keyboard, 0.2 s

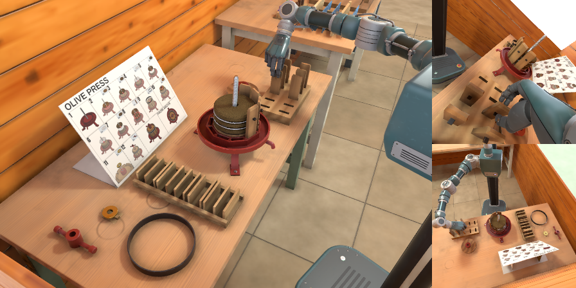R 250 703 1217, 1 100 -1, -48 0 -88, 26, tips 15 27 125, 24 67 126, 6 67 126, -10 40 66, -21 39 60. Base. Camera 838, 1 67 75, 100 -1 0

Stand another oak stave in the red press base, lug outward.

> f5 x1
